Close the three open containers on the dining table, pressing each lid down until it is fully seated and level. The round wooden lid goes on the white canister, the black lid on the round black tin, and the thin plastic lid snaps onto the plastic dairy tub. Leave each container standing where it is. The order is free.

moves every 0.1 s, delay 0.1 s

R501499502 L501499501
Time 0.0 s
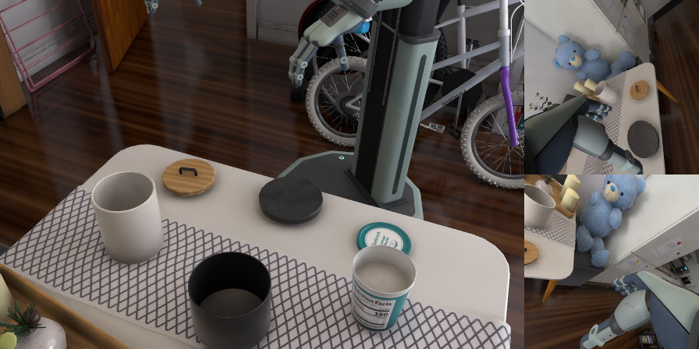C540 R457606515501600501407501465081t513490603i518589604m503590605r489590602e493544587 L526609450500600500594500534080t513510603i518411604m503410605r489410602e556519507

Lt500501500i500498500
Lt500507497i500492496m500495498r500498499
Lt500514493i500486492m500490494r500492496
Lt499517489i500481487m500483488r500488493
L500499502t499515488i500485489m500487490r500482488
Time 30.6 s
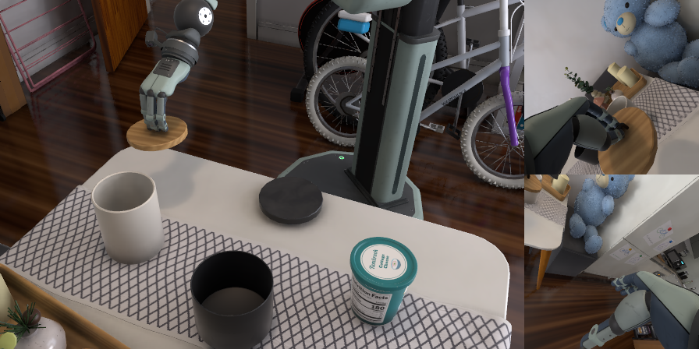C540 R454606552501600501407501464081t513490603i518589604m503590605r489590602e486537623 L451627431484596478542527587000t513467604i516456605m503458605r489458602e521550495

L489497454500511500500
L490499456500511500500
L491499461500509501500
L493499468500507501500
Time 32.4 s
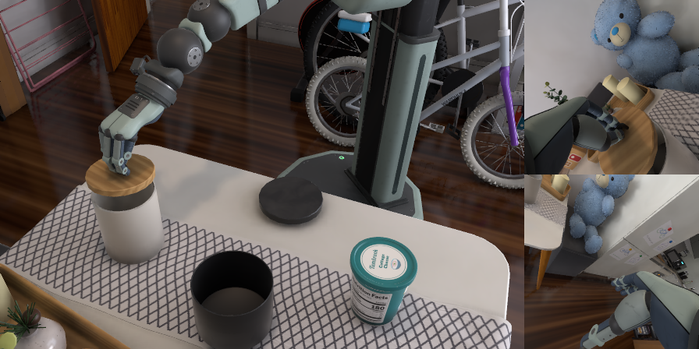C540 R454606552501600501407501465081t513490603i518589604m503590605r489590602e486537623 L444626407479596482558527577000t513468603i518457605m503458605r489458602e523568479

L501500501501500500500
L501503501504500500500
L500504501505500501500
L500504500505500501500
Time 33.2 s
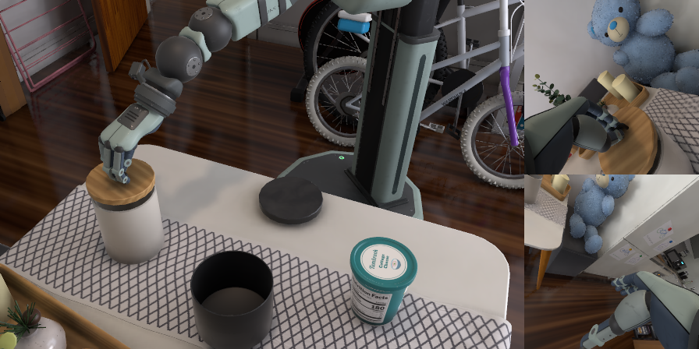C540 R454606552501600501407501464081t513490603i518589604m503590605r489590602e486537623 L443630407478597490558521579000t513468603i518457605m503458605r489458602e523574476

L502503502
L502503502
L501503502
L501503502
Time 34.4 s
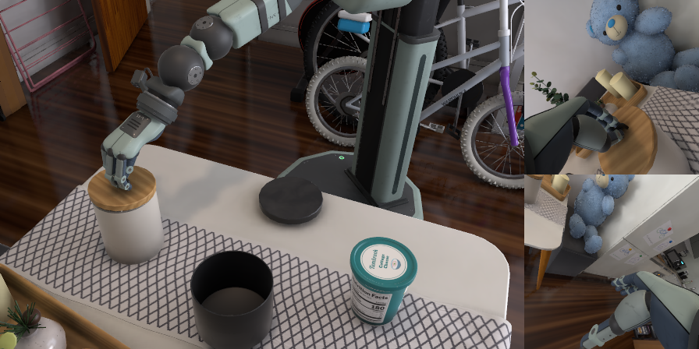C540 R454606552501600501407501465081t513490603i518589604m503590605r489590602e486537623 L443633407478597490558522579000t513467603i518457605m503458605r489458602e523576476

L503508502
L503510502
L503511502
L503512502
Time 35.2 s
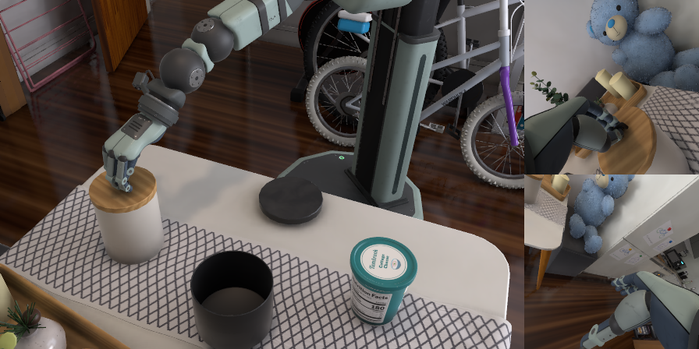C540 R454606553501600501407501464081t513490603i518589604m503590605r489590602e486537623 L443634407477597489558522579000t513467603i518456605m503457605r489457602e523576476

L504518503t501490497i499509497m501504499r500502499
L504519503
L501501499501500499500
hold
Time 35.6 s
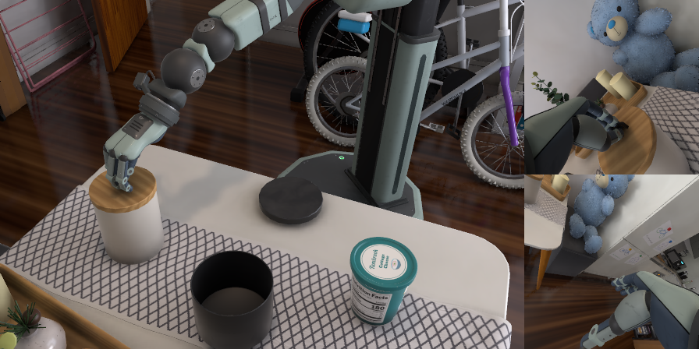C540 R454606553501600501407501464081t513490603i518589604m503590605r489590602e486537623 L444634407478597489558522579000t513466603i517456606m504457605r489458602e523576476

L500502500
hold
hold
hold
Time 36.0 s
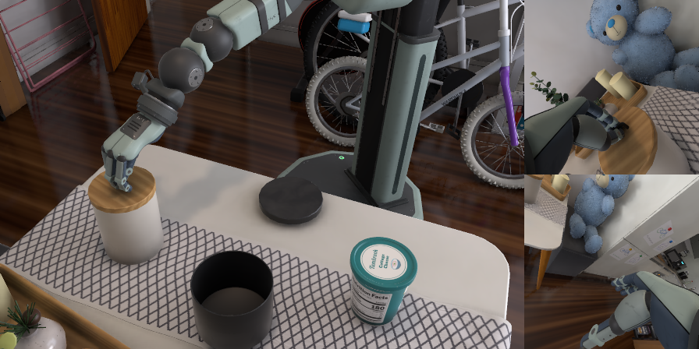C540 R454606552501600501407501464081t513490603i518589604m503590605r489590602e486537623 L443634407477597489558522579000t513467604i517456606m504458605r489458602e523576476

L502501502501500499500t500493498i500506498m500502499r501500500
L502500502t500498500i500501500m500501500r501500500
L502500502t500501500i500499500m500499500r500499500
L502499502
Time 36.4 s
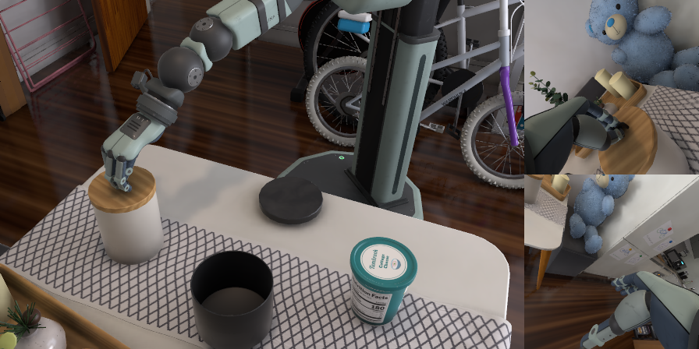C540 R454606552501600501407501465081t513490603i518589604m503590605r489590602e486537623 L443634407478597490558521579000t514467604i518455606m504457605r490457602e523576476

Lt500501500i500499500m500499500r499499500
L502497502t500501500i500496501m500499500r500499500
L502490502t500504500i500495500m500496500r500496500
L503482502t499509500i500489499m500489500r500490500
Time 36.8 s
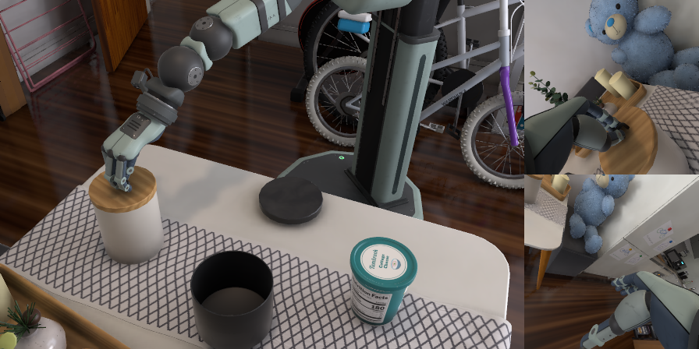C540 R454606552501600501407501465081t513490603i518589604m503590605r489590602e486537623 L444633407479597491558520579004t513470604i518453607m504454606r489456602e523574476

L513477506502498503500t499514500i500486499m500485499
L527482511504496506500t499514500i500489498m500486499r500488500
L538494514506495509500t500513500i500488499m500488500r501490500
L545507517508494510500t500511500i500490499m500490500r501489501
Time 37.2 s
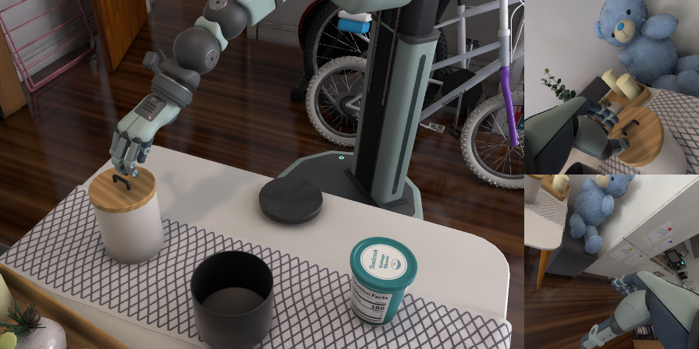C540 R454606552501600501407501464081t513490603i518589604m503590605r489590602e486537623 L456627411469595496550520584036t512487604i517438605m504437605r489441602e533557474

L548514519509493510500t500511500i500488500m500490500r500487501
L549515519509493511500t500511500i500489500m500489500r500486500
L550515519509493511500t500512500i500489500m500489500r500486500
L549515520509493511500t500512500i500489500m500489500r500487499
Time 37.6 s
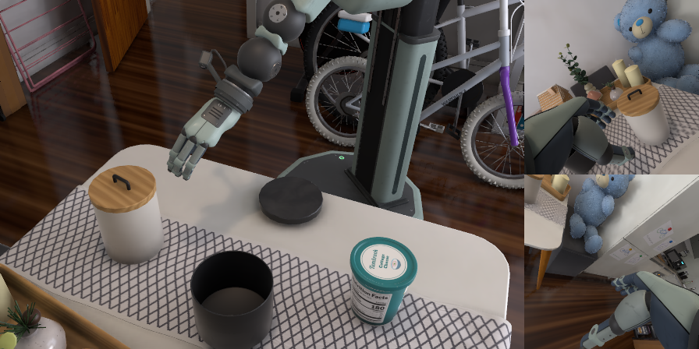C540 R454606552501600501407501465081t513490603i518589604m503590605r489590602e486537623 L475633418455589503539517591060t512498604i518426605m504425605r490426602e552548467

L549514520509493511500t500511499i500489500m500489500r500489500
L549514519509493511500t500511498i500491500m500489500r500491500
L549516519509493511500t500511496i500490497m500489499r500489498
L547519519508493511500t499511494i500490495m500489496r500488496e535511490
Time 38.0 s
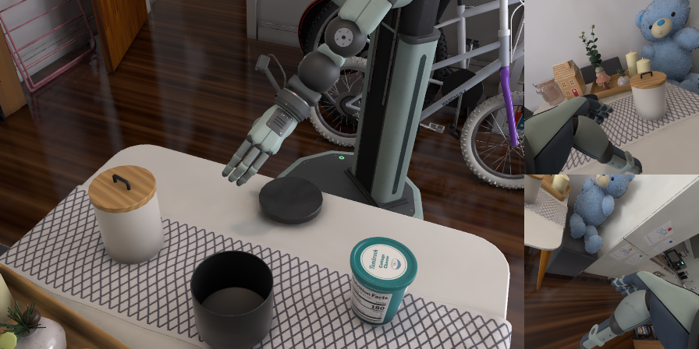C540 R454606552501600501407501464081t513490603i518589604m503590605r489590602e486537623 L496639425440579509526509596080t512512602i518412605m504412605r490413602e573549460

L545523519508494510500t500511494i500489494m500489495r500488495e521513492
L542527517507494509500t500511493i500486492m500488493r500488493e510518491
L535528514505495508500t501511491i500489492m500488492r500489493e510526488
L529528511504497506500t501509492i500486490m500489491r500491494e516532487
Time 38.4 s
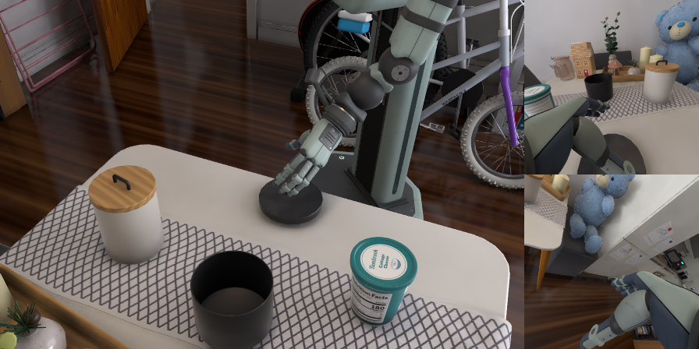C540 R454606552501600501407501465081t513490603i518589604m503590605r489590602e486537623 L514651432429569511516502599080t512526594i517400599m504397598r489398595e580557456

L521523508503498504500i500488490m500492493r500491493e517529490
L513517506i500492493
L506509504501500501500t500501499
L502502502
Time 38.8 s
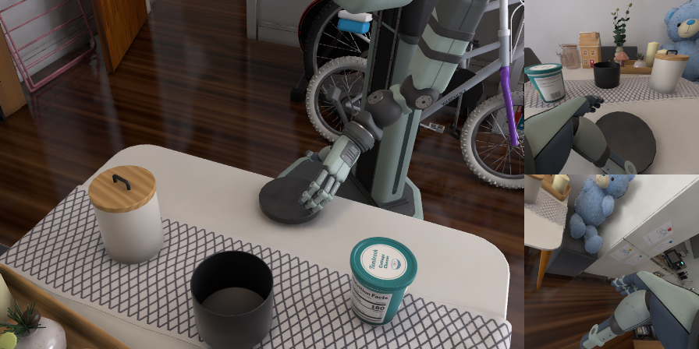C540 R454606552501600501407501464081t513490603i518589604m503590605r489590602e486537623 L520659434426566511515499599080t513531589i517390590m504390591r489389588e586567453

hold
hold
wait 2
L500499501
L499499501
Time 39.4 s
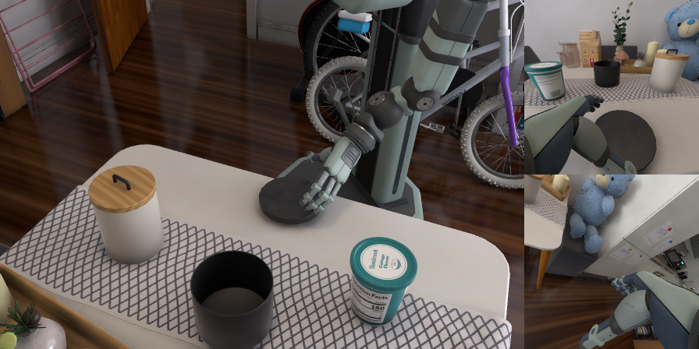C540 R454606552501600501407501465081t513490603i518589604m503590605r489590602e486537623 L520659434426566512515499599080t513531589i518390590m504390591r489389588e586567453

hold
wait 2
Lt501497505i505493495r497498500
Li505492493
Lt501496505i504492493r497498500
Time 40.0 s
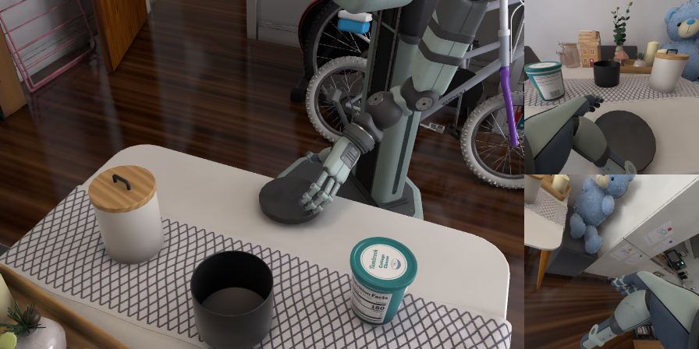C540 R454606552501600501407501465081t513490603i518589604m503590605r489590602e486537623 L520659434426566512515499599080t514530592i520386587m504390591r488388588e586567453

Lt501497503i501495495r498497499
Lr499496498
Li500499499r500496497
Lr500496497
Lr500496497
Lr500497497
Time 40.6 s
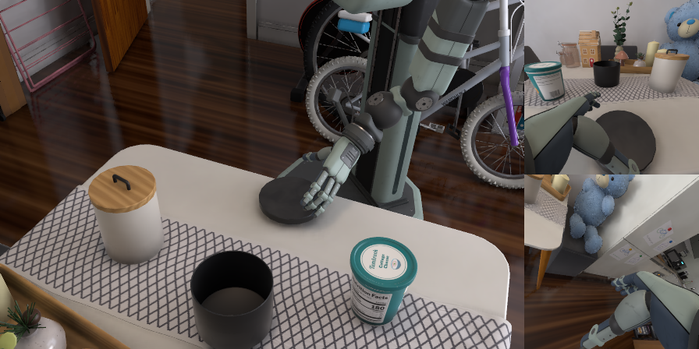C540 R454606552501600501407501465081t513490603i518589604m503590605r489590602e486537623 L520659434426566512515499599080t515526596i522379581m504390591r486379582e586567453

hold
Lr500499499
hold
L501499500
L501501500
L500503499499499500500
L500504499
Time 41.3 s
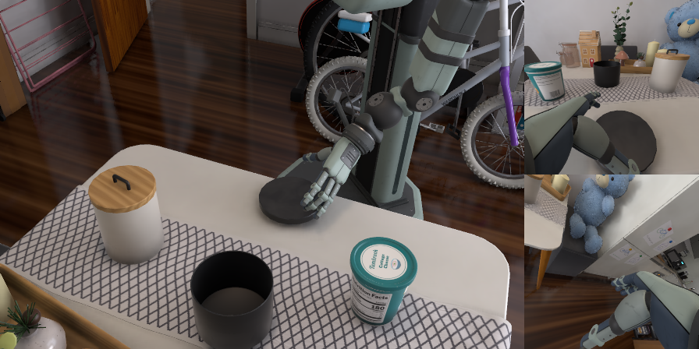C540 R454606552501600501407501465081t513490603i518589604m503590605r489590602e486537623 L520660434426566511514499599080t515526596i522379581m504390591r485378582e586568453

L500504498
L499504499499500501500
L500504499
L500503498
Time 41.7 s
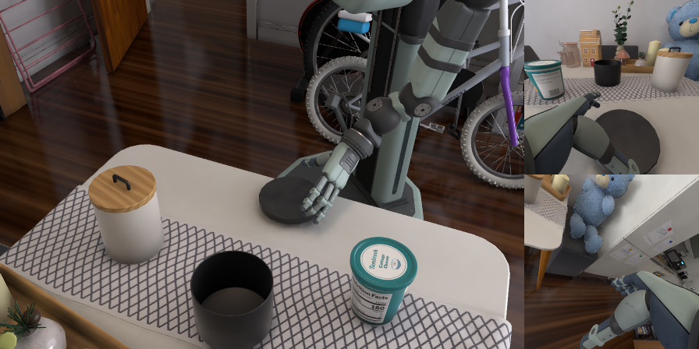C540 R454606552501600501407501464081t513490603i518589604m503590605r489590602e486537623 L519662433425566510514500599080t515526596i522379581m504390591r485378582e588572452

L500504499
L500504500500499500500
L500504500
L501504501
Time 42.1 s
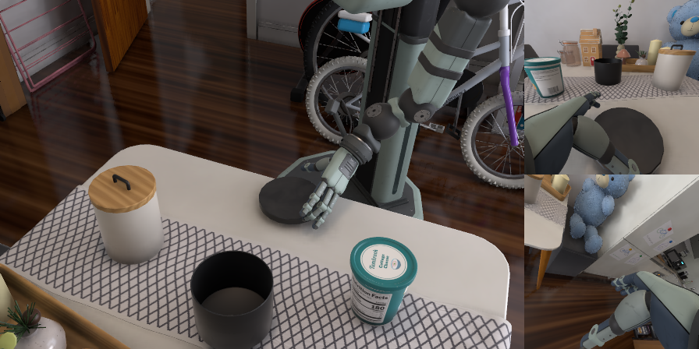C540 R454606552501600501407501464081t513490603i518589604m503590605r489590602e486537623 L519664432425566509513500599080t515526596i522379581m504390591r485378582e589575452

L501504501
L500504501
L501504502
L501503501
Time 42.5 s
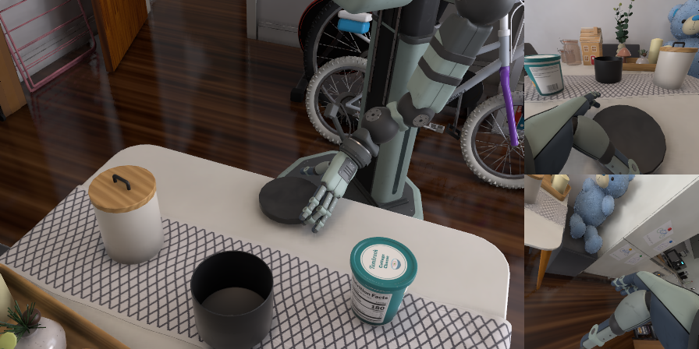C540 R454606552501600501407501465081t513490603i518589604m503590605r489590602e486537623 L519666432425566509513500599080t515526596i522379581m504390591r485378582e591578451

L500503501
L500503501
L501503501
L501503502
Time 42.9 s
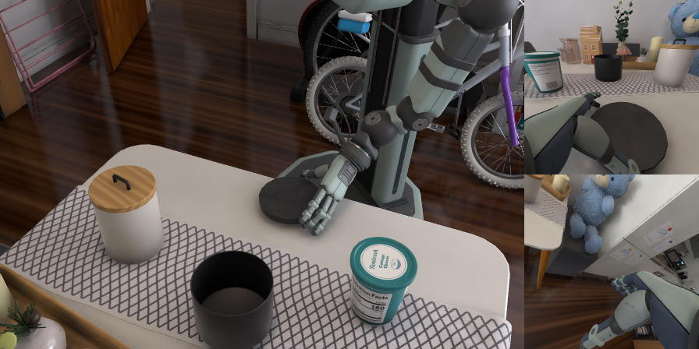C540 R454606552501600501407501465081t513490603i518589604m503590605r489590602e486537623 L519668432425566509513500599080t515526596i522379581m504390591r485378582e592580451

L501503502
L501503501r499501501
L501499501r498502502
Lt498501499r496503503
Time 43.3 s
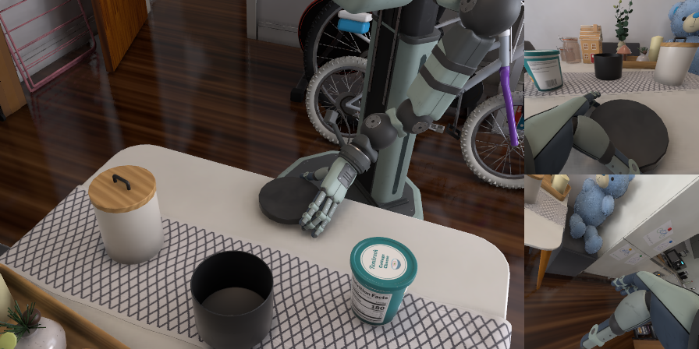C540 R454606552501600501407501465081t513490603i518589604m503590605r489590602e486537623 L519669432425566509513501599080t515526596i522379581m504390591r487378581e593582452

Lr494503503
L500499501t499500500r494503503
Lt501500500r494503503
hold
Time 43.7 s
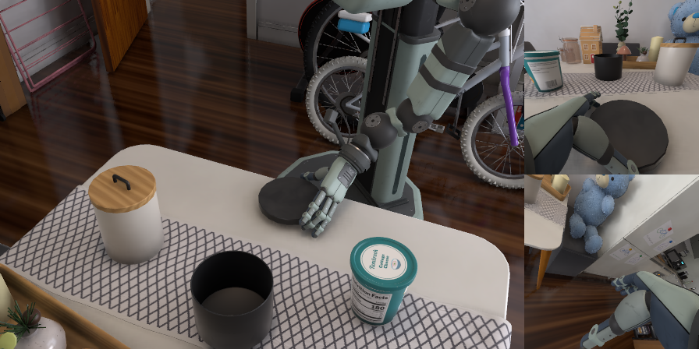C540 R454606552501600501407501465081t513490603i518589604m503590605r489590602e486537623 L519669432425566509513501599080t514527595i522379581m504390591r484379582e593581452

Lt501500500r497502503
L501500504r498502503
L501499507501501500500r500502502
L501499506r501499499
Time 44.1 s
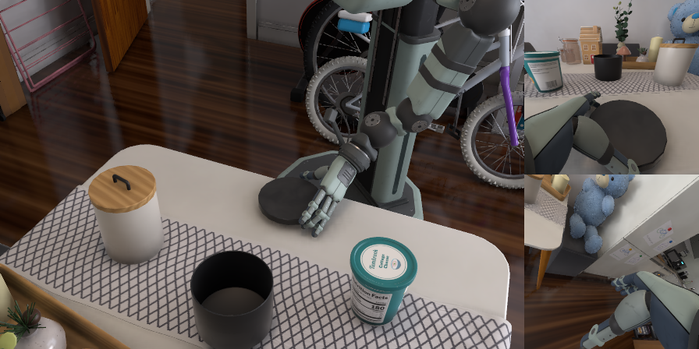C540 R454606552501600501407501464081t513490603i518589604m503590605r489590602e486537623 L519669433425566509514501599080t515527595i522379581m504390591r484379583e593581451

L501500504r502497497
Lr501497497
Lr501498497
Lt500498501r499498497
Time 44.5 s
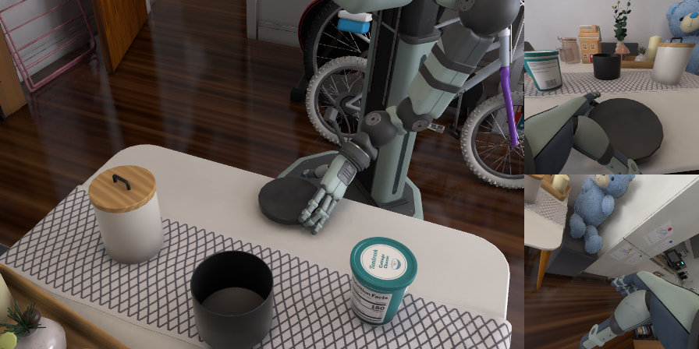C540 R454606552501600501407501464081t513490603i518589604m503590605r489590602e486537623 L519669434425566510514501599080t515526595i522379581m504389591r486377580e593581451

Lt501493504r499499499
Lt501485507r499502502
Lt502489505
Lt502485506r500501502
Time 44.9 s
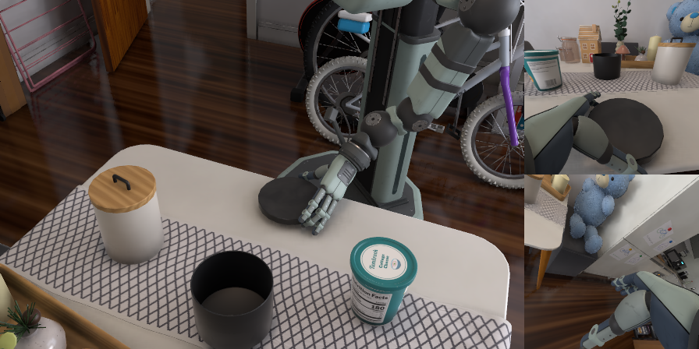C540 R454606552501600501407501464081t513490603i518589604m503590605r489590602e486537623 L519669434425566510514500599080t516516601i522379581m504389590r486377581e593581451

Lt502479506r499502502
Lr499503503
Lt499488503m501504502r498503503
Lt498494502m501509505r498503503
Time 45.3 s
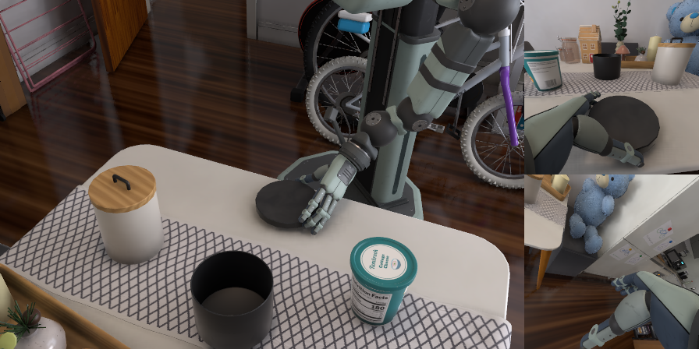C540 R454606552501600501407501465081t513490603i518589604m503590605r489590602e486537623 L519669434425566510514501599080t519504605i522379581m503384588r486379582e593581451

Lt497496501r498502502
Lm502509505r498501502
Lt499494501m502506503
hold
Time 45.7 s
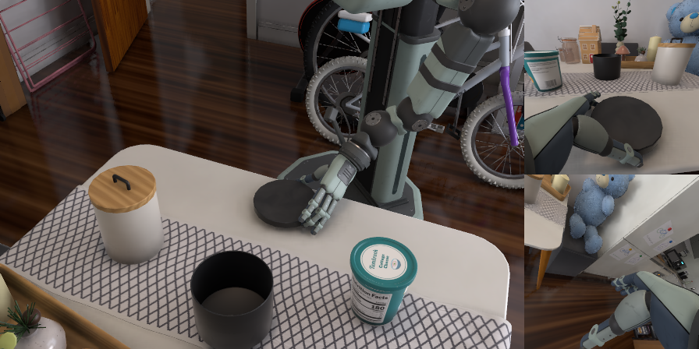C540 R454606552501600501407501465081t513490603i518589604m503590605r489590602e486537623 L519669434425566510514501599080t517504605i522379581m504388591r485379583e593581451

hold
L500499501
L500498501
L500496501r500498497
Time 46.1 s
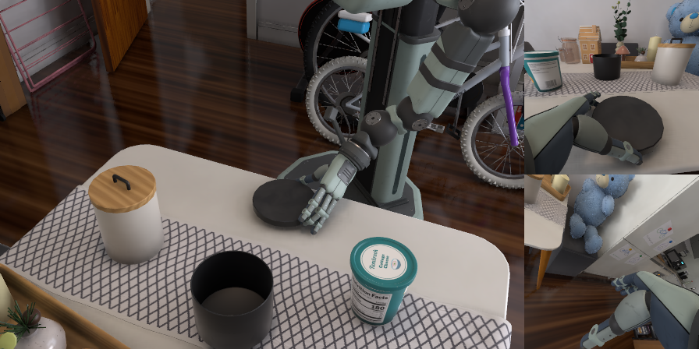C540 R454606552501600501407501464081t513490603i518589604m503590605r489590602e486537623 L519669434425566510514501599080t518502605i522379581m505389591r484379583e592580451

L501494501r501497497
L501493501
L501492501
L500493501t500499500
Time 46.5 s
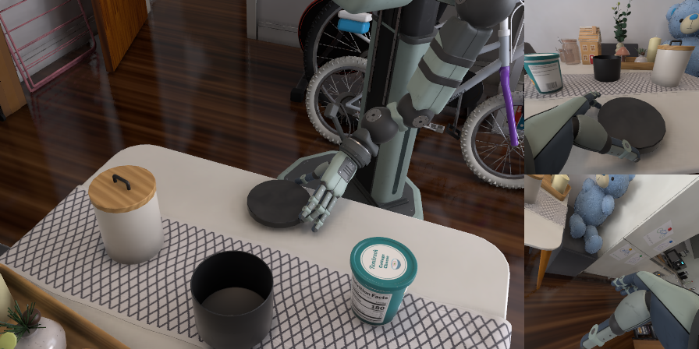C540 R454606552501600501407501465081t513490603i518589604m503590605r489590602e486537623 L519666434425566510514500599080t516498606i522379581m505393593r485377580e590577451

Lr500501501
L501499501
hold
Lr500501501
L499495500500501500500t496506498i496514511m498501502r504526517
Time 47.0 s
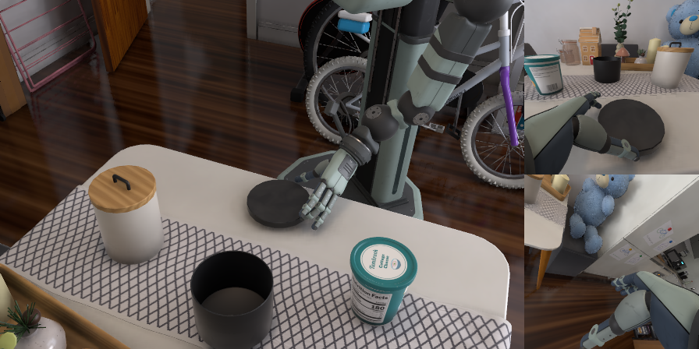C540 R454606552501600501407501465081t513490603i518589604m503590605r489590602e486537623 L519665433425566510514500599080t516498606i522380582m505393593r486379582e589576452

L497488497502502500500t496504498i496517514m498505505r504529519
L492484492503504500500i496518514m499508507r503527516
L486484486504505499500t499507499i498513510m500511508r501517506
L482487481505506499500t500514496i499512508m500511507r500513503
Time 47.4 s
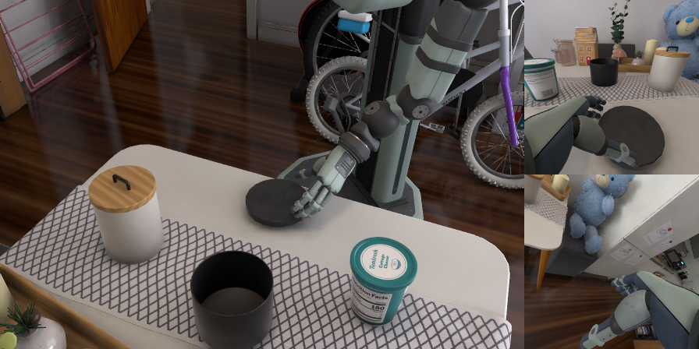C540 R454606552501600501407501465081t513490603i518589604m503590605r489590602e486537623 L515660430426566517519496598080t513503604i518399597m504400600r489409602e584568453

L480492478505506500500t500512497i500512507m500512506r500511501
L480499479504505500500t500505499i500512506m500512504r500505500
L483504481503504499500t500496502i500511504m500512502r500504500
L488507486502503499500t500492502i500511502m500506500
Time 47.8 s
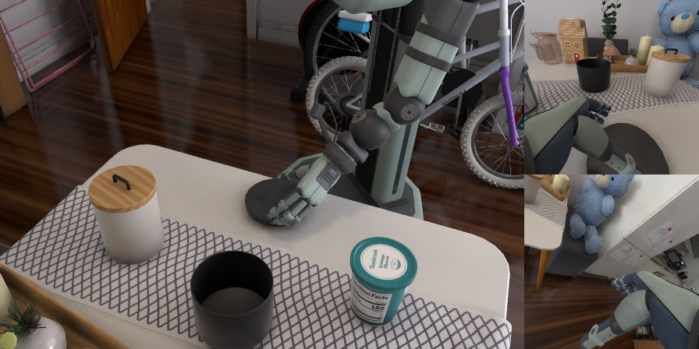C540 R454606552501600501407501465081t513490603i518589604m503590605r489590602e486537623 L507659421429565527527489596080t513512603i517413605m504415606r489419602e581570452

L494508494t500489502i500506501m500504500
L499506499i500504500m500504500
Lt500497501i500499500m499500500
Lt500490502i500506501m500503500
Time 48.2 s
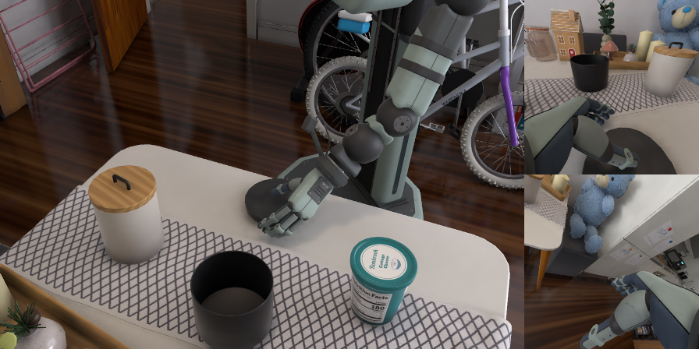C540 R454606552501600501407501464081t513490603i518589604m503590605r489590602e486537623 L505662419429565529528488595070t513502605i517419606m503419605r489421602e580574451

L501499501t500499500i500500499m500501500
Lt500498500i500501500
Lt500484500i500508501m500506500
L501500504t502467496i500518500m500511499
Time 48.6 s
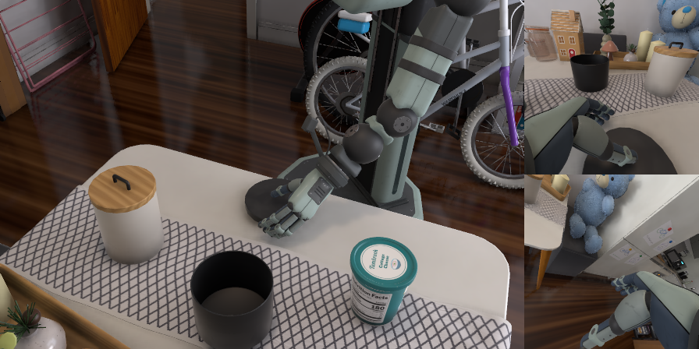C540 R454606552501600501407501465081t513490603i518589604m503590605r489590602e486537623 L505662419429565529528488595061t513496606i517423606m503422605r489421602e580574451

L502502507
L503503510t500514499i500492499m500496500
L503502512t498519500i500493499m500500501r500509500
L503500513t498522501i500491499m500497500r500505500
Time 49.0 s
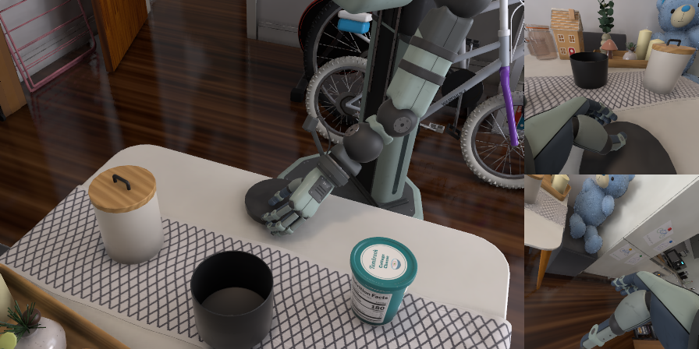C540 R454606552501600501407501465081t513490603i518589604m503590605r489590602e486537623 L506664422429565529528489595047t513486605i517428606m503426605r489422602e581574451

L503499515t499512499i500495499m500497500r500500499
L503499516t500509500i500493500m500494500r500494500
L503498517r500495500
L504498516
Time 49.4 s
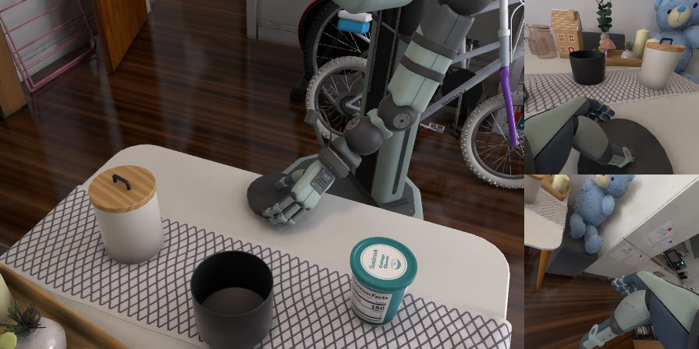C540 R454606552501600501407501465081t513490603i518589604m503590605r489590602e486537623 L507664429429565529528489595065t512499605i517422605m503422605r489421602e581572451

L503498515
L503499514
L503499511
L502499509
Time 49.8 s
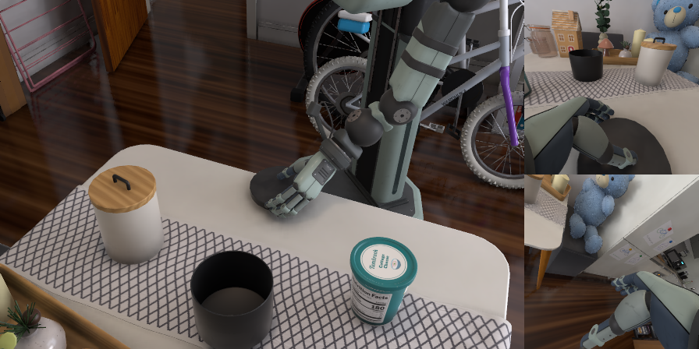C540 R454606552501600501407501465081t513490603i518589604m503590605r489590602e486537623 L508664434429565529528489595066t513500605i517421605m503421605r489421602e582571452

L502499508e504502500
L502499506
L501499503
hold
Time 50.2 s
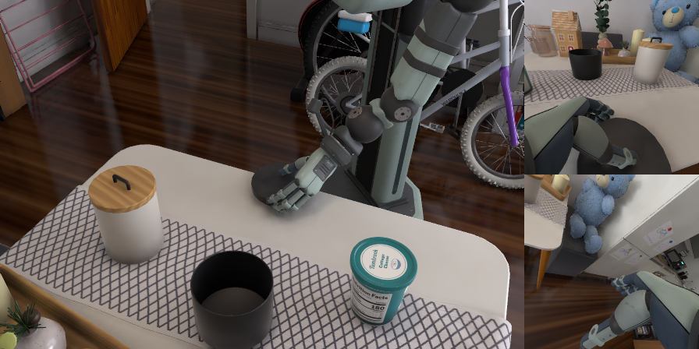C540 R454606552501600501407501464081t513490603i518589604m503590605r489590602e486537623 L509664436429565529528489595066t513500605i517421605m503421605r489421602e583572452

hold
hold
L501490500502499502500
L501481499504496503500
L502475502506493504500
